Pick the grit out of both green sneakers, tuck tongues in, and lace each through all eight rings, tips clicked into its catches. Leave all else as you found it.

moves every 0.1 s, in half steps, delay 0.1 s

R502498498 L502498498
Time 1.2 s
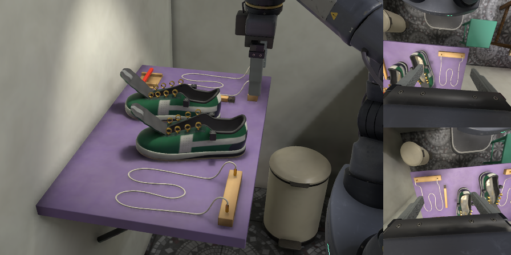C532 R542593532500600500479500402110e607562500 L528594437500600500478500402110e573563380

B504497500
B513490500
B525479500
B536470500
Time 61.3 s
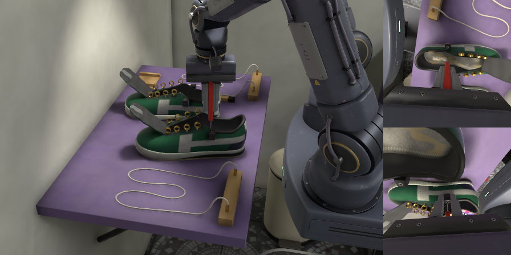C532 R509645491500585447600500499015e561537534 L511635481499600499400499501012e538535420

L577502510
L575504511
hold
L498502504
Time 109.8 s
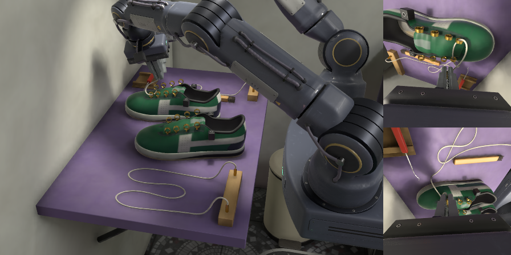C532 R475639541516589457596477488005e535558544 L475640534526592531403523512010e508574455

hold
hold
L503496488498500500500
L508490473494502500500
L519486459486504503500
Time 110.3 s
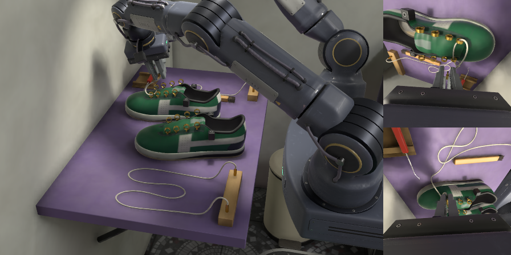C532 R475640541516589457596477488005e535558544 L475639533526592530404523512013e508572454

L537486451478506504500
R504500500500500502500 L539498459478506504500
L524520474486504501500
R508504495496500500500 L501530490
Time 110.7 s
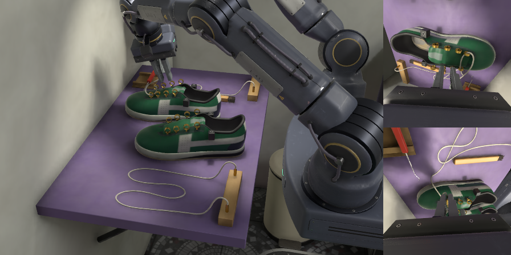C532 R476640541516589457597477488005e536558544 L481638525525596516403523512013e511566453

R516510493492502501500 L478526502498502500500
R517516491492504501500 L472514504
R515518491494502502500 L482506501
R509514491496500500500
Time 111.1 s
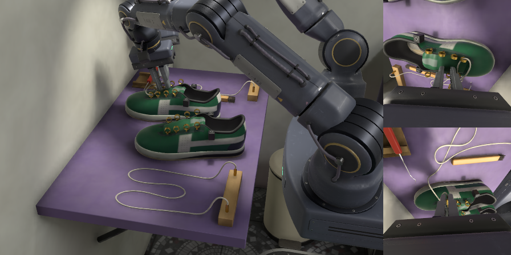C532 R478642540515587453596477487005e537558546 L477643525525596515404523513013e509571455

hold
L502500500
hold
R502500498
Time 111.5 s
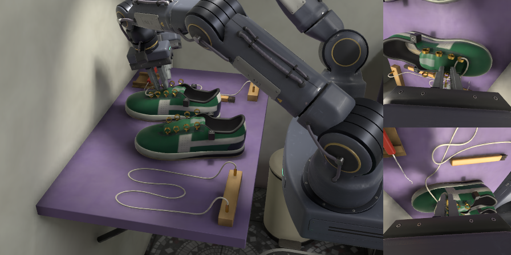C532 R479644539515586451597477488005e537558546 L477643526525596515404523513013e509572456

R502502496
R503506490
R503506484498502502500
R501504480494504502500 L502498500
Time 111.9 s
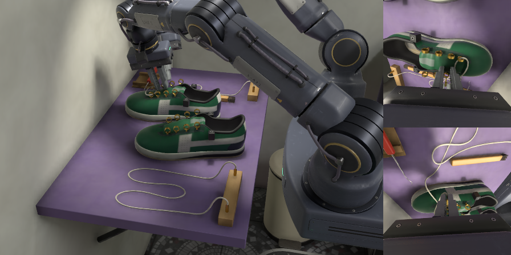C532 R479645538515586451597477488005e537558546 L477643526525596515404523513013e509572456

R498500478488504501500 L502498502498500500500
R498500478482504501500 L502498502494502500500
R499498480478506504500 L502498500490504501500
R501498484476508504500 L504498498484504501500
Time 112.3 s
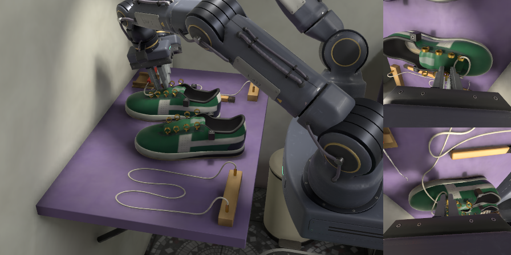C532 R478645534512581443596477487005e537559549 L477643526525596512404523513013e510574459

R501498486478506504500 L504498496482504503500
R501500490482506501500 L502498494484504503500
R502498494488504501500 L502498496490504501500
Re494506498 L502500496
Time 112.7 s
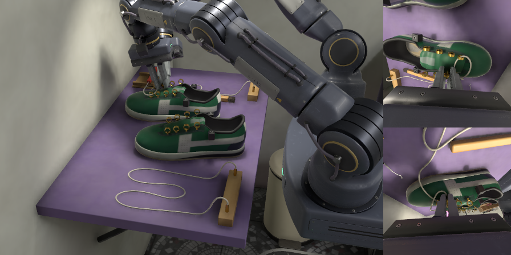C532 R478645532507572431596477486005e538562553 L477643526523597500404523513013e512578465

hold
hold
hold
hold
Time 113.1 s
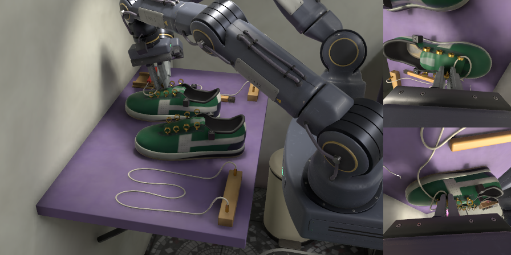C532 R478645532507571430596477486005e537562552 L477643526524597499404524514013e512578465

L502498498500500500487
hold
hold
hold
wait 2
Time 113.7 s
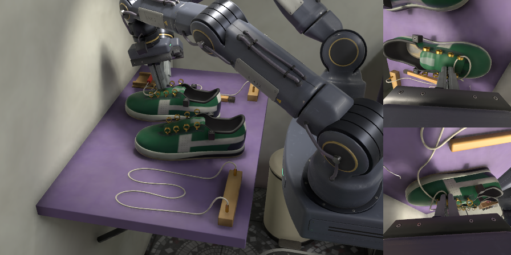C532 R478645532507571430596477486005e537561552 L477643526524597499404524514002e512578465

hold
hold
R502498498500500500510
R502498498500500500508
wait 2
R500496500 L502498494502500500500
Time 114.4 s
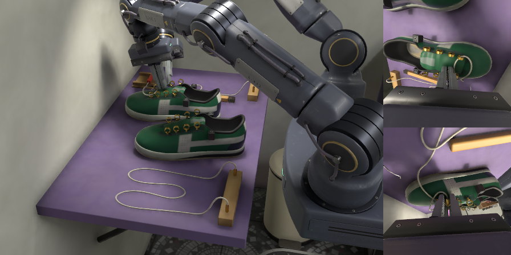C532 R478645532507571430596477486013e537562552 L477643526524597499404524514002e512578465

R500492504 L499498488504498502500
R501486510 L497494480
R501480512502500500500 L496490472498500500500
R502478504508502499500 L494486472498502500500
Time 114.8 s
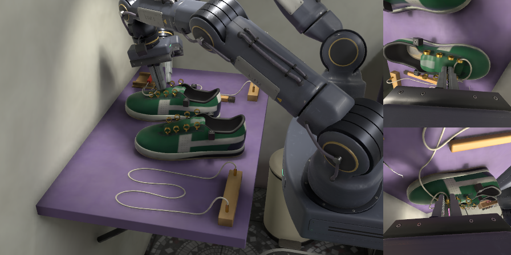C532 R478643534507572431596477486013e538561552 L476642523523597500404523514002e511575462

R505476488514504497500 L496484476504500500500
R508472471522506492500 L500482476512502497500
R509470461527508492500 L506484477524506492500
R511472457529510492500 L513488479531510490500
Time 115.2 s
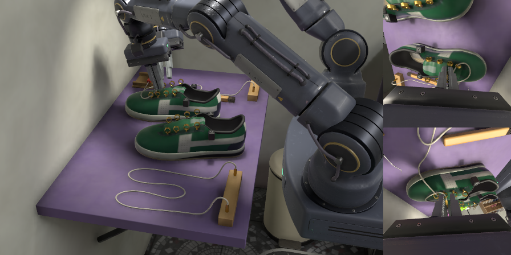C532 R479638530508580441594475479013e541554546 L476639518526596507405524518002e509569454

R511476459527510492500 L518490479537512489500
R509488465522508492500 L519492483531512490500
R508504473514504495500 L511494487522508492500
R507514481
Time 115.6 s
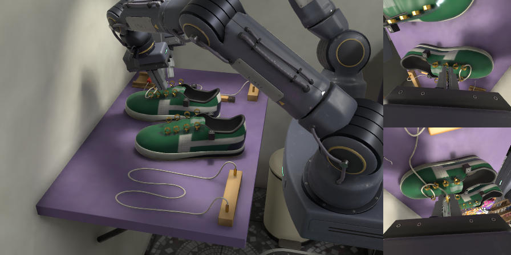C532 R480636523509588454592475469013e544548538 L478638515534591525408526530002e506565441

R505514488502500500500 L504498498
R504510494
hold
hold
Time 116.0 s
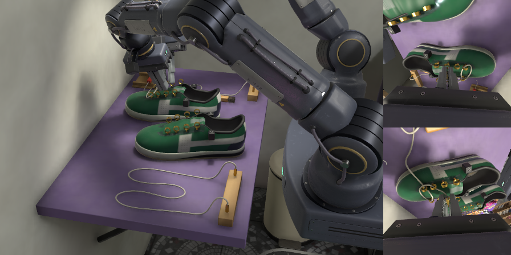C532 R481638521509589454592475469013e544548537 L479638515534590526408526531002e506565440

hold
R502498498500500500487
hold
hold
hold
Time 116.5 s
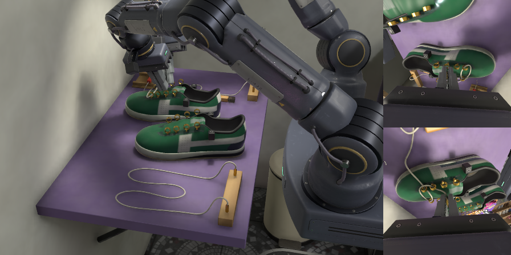C532 R481638521509588454592475469005e544548537 L479638515534590525408526530002e506565440

hold
hold
L502498498502500500511
hold
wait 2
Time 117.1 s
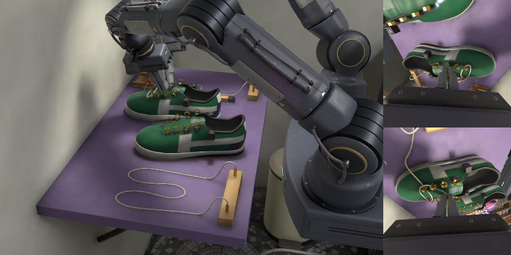C532 R481638521509589454592475469005e544548537 L479638515534590526408526531013e506565440

hold
hold
R502498500504498498500 L502498494504500500500
R502498502512496495500 L499496484510498497500
R504498506524494492500 L496498478520494495500
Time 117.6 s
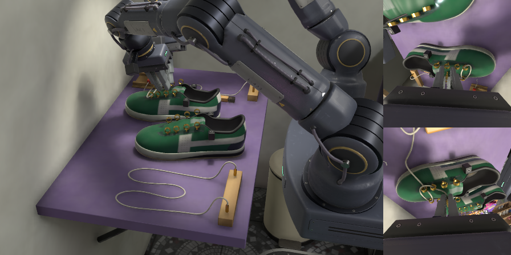C532 R481638522511590457592474470005e543548536 L479638513535589529408526531013e506565437

R505498510539490487500 L499504484535490489500e483502435
R505496510545486485500 L501510490541488487500
R502496506543486487500 L501510492537488487500
R502496504531490492500 L502504496524492492500
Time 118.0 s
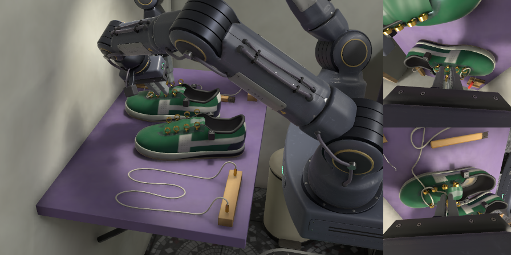C532 R482638524522596482592474470005e540548528 L478639511538578550408526530013e503565427

hold
L504498502504500500500
R502498500500500500500
hold
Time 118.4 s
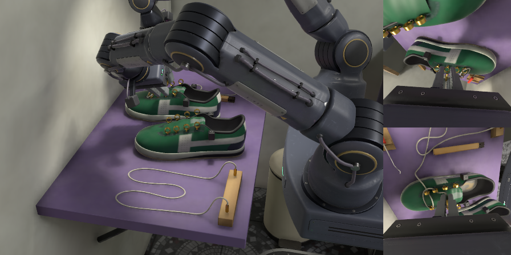C532 R482638524525597492592474470005e539549523 L478640511539572557408526530013e501567421

R502500498
R504506496496500500500
R503512492492502503500 L504502500
R503514488490504503500 L504508502
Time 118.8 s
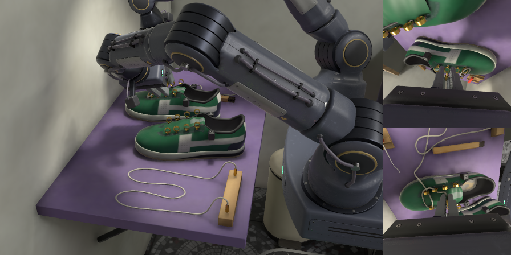C532 R482639523524597490592474470005e539549524 L478640511539572557408526530013e501567421

R501510484490504505500 L506512502
R501508484490502505500 L506512502
R499506484494502502500 L506512500
R499504484502500500500 L506510500
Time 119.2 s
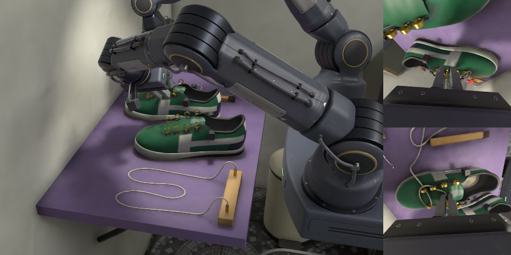C532 R482641520522596484592474470005e539549525 L479642511539572557408526530013e500568421

R499502486506498498500 L504508500
R499500490508498497500
L504500500
hold
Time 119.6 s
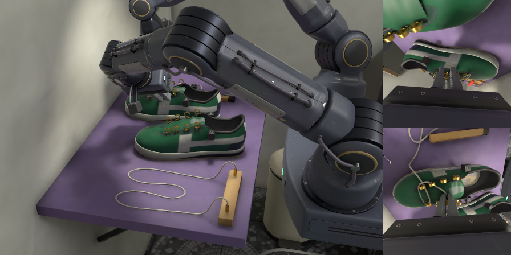C532 R481641518523597488592474470005e538550522 L480644511539572557408526530013e500568421

hold
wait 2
L500498500500500500487
hold
L502500500
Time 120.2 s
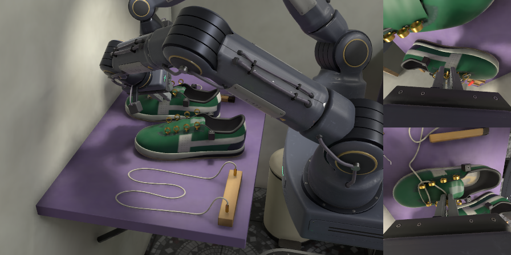C532 R481641518523596488592474470005e538550522 L479644511539572557408526530013e500568421

hold
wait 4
R502498500500500500510
R502498500500500500508
hold
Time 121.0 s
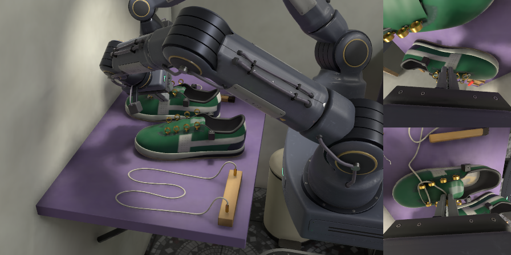C532 R481642518524596488592474470005e538550522 L479644511539572557408526530002e500569421

hold
hold
hold
R500494498 L500498496494500502500
R500488500 L499500488486504505500
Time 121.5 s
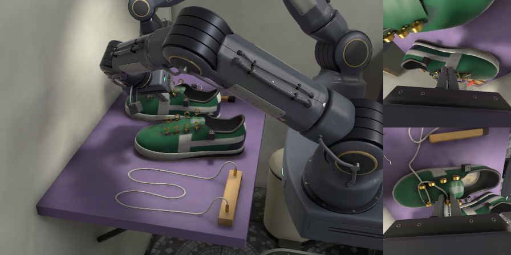C532 R481641518523596488592474470013e538550522 L480644511539573557408526530002e500568422

R498482502e499500492 L497500480476506508500
R498480502 L494498472471510508500
R504484506494494504500 L490494469469510510500
R517494515485488509500 L490492473471508510500
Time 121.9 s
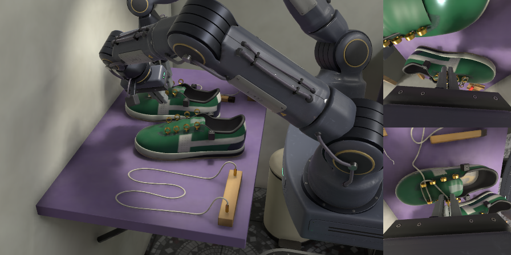C532 R480638518523596488592474470013e539549522 L478644507537583541408526531002e503565428

R526506522479484512500 L492490478475506508500
R528516522479484510500 L495490482478506506500
R521520516484488507500 L495486482479506510500
R513518509 L497478482475504514500
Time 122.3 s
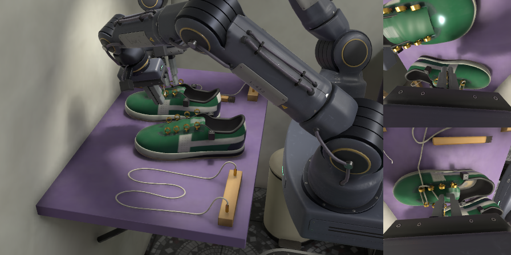C532 R485640523518595476596477484013e543546531 L476642503534591524408526530002e506562434

R506512504 L499468482469500518500
R502506500498500500500 L499460480468498524500
L496458478472498524500
L496458478479498518500
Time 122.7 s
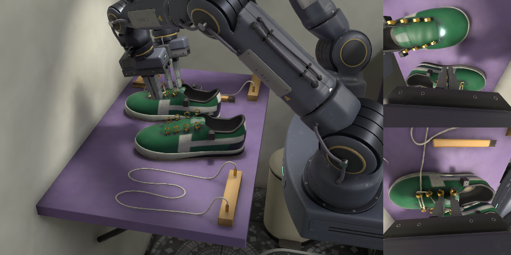C532 R486642523518595474597478486013e543547532 L475635499520598505405518526002e514556439

L492462478487498511500
L493464480491500509500
L491464481493500509500
L491462481494500506500
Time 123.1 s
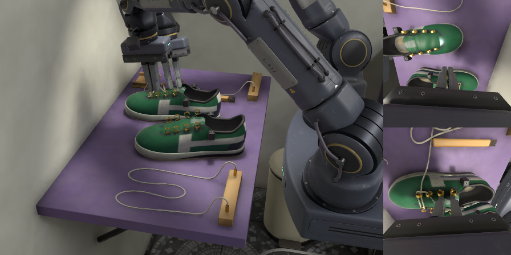C532 R486642523518595474596478486013e543547532 L474628495511599495404512524002e517552440

L490464479494500506500
L491464481494502506500
L493464480495502508500
L491464481494500506500
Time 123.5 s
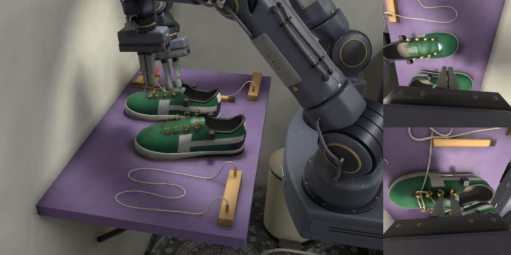C532 R486642523518595474596478486013e543547532 L471621491507599491403508524002e520550438

L491464481494500506500
L491464481494500506500
L490464479495502508500
L491464481495502508500
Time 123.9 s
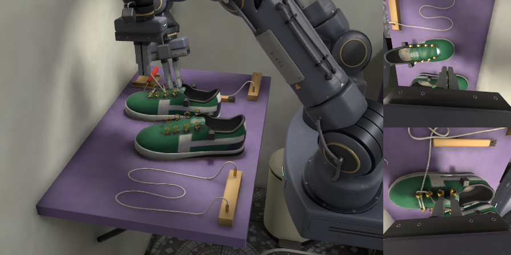C532 R486642523518595474596478486013e543547532 L469614487502599488403504523002e522548437

L491464481494500506500
L493468482494500506500
R502494502 L500480496498498504500
R502478502 L509502519508494497500
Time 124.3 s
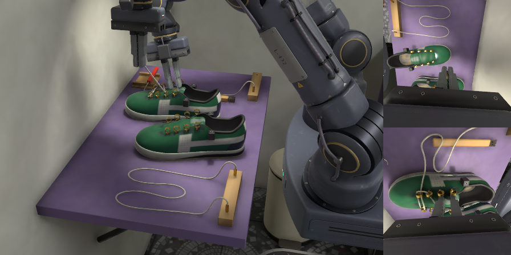C532 R486642523518595474596478486013e543547532 L467607484496599484403500524002e523546437

R501460516498502500500 L522526549517490491500
R503448538492506499500 L534542576527486484500
R502452558486508497500 L541550593533484482500
R503460562484506497500 L541554597535482481500
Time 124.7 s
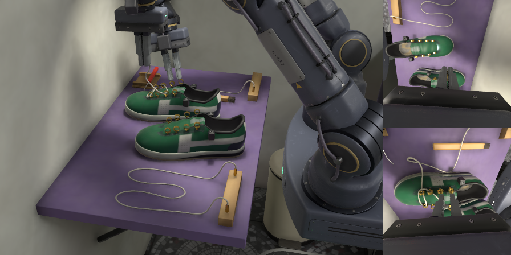C532 R486634529518594470596477484013e546546536 L472613496505600498402506516002e520549439

R504472554486506497500 L539552595535482481500
R505484544488506497500 L539552593535484481500
R504494532490504497500 L539550589531488482500
R503502520494502498500 L534550582525496482500
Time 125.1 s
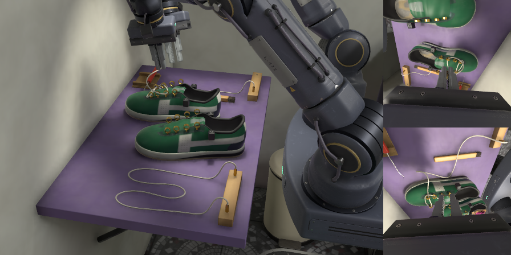C532 R486629540518590460595473482013e546548543 L480624516518596522402516507002e516554442

R503508508496502500500 L529546570517506485500
R506514498 L526546560511514487500
R507520491 L521534543505516490500
R507522487 L512520523504510494500
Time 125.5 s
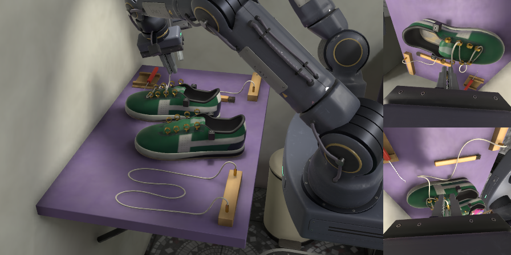C532 R487632542518588457594472482013e545549544 L486634530529591530405526514002e511564449

R507520485 L507506508502504498500
R505516488
R503508492 L502500498
hold
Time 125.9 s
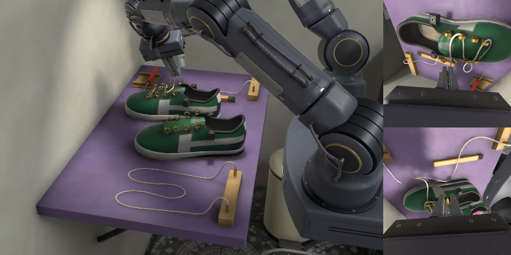C532 R488636539518589457594472482013e545549544 L487636532532590530406528518002e510566450

hold
hold
hold
R502498498500500500487
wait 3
